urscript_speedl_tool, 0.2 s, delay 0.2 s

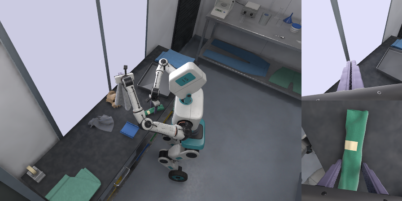R 116 1624 1191, 0 100 0, -45 0 89, 62. L -167 1133 1152, -29 53 80, 94 -1 35, 3. Base. Camera 1639, 4 78 62, 100 -6 0

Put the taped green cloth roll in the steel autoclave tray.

speedl(in_tool([0.011, -0.001, 0.000, 0.00, 0.00, 0.00]), a=5) # right
rq_move(132) # right
speedl(in_tool([0.000, 0.000, 0.000, 0.00, 0.00, 0.00]), a=5) # left
rq_move(255) # left
set_base([0.000, 0.000, 0.00])
